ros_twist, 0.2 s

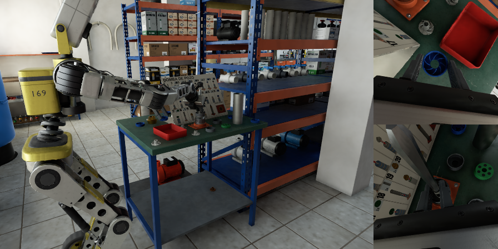R 675 82 97, 57 43 -70, 59 -80 0, 15. L 480 161 67, 34 -48 -81, -82 -58 0, 52. Base. Camera 50 -1095 426, 40 87 -30, 91 -42 -2

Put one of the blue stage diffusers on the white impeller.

right_twist: {linear: {x: 0.000, y: 0.000, z: -0.021}, angular: {x: 0.00, y: 0.00, z: 0.00}}
right_gripper: {position: 0.009}
left_twist: {linear: {x: 0.000, y: 0.000, z: 0.000}, angular: {x: 0.00, y: 0.00, z: 0.00}}
left_gripper: {position: 0.048}
cmd_vel: {linear: {x: 0.000, y: 0.000}, angular: {z: 0.00}}
